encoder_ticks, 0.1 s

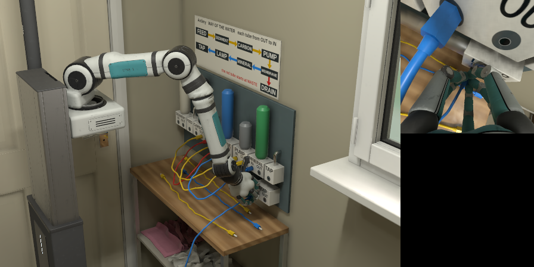R joints 43 73 90 101 37 -23, 594 -298 907, 65 19 -74, -26 -85 -45, 10, tips 0 -8 141, 11 -3 143, 3 12 143, -7 17 145, -11 -8 143. Torso joints 935. Base. Camera -578 -1834 1956, 48 79 -38, 85 -52 -1
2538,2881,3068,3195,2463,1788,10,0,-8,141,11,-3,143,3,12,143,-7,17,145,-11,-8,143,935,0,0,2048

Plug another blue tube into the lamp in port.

2537,2884,3063,3195,2462,1790,0,0,6,132,-9,4,126,-8,-10,125,8,-11,124,13,5,123,935,0,0,2048
